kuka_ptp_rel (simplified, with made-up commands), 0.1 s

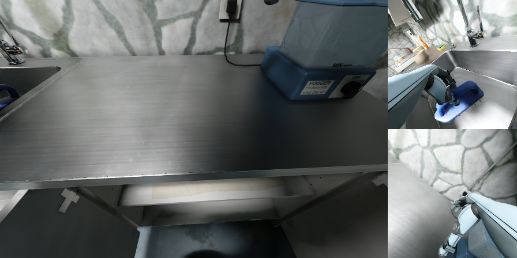R joints 148 77 -69 115 96 -98 71, 487 -101 1140, 0 0 -100, 100 0 0, 108, tips 16 23 126, 25 155 127, 7 155 127, -11 156 122, -28 156 103. L joints 126 101 -110 78 70 -66 76, 609 617 920, 11 -14 -98, -42 -90 8, 19, tips 16 -66 128, 25 -104 127, 6 -99 127, -11 -97 123, -28 -97 106. Torso joints 186. Camera 211 -4 1139, 70 -4 -71, -5 -100 0

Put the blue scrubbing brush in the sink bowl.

L: PTP_REL {A1 -2.61, A2 -0.22, A3 -0.63, A4 1.03, A5 -0.94, A6 2.51, A7 2.73}
L: GRIP(4.3)
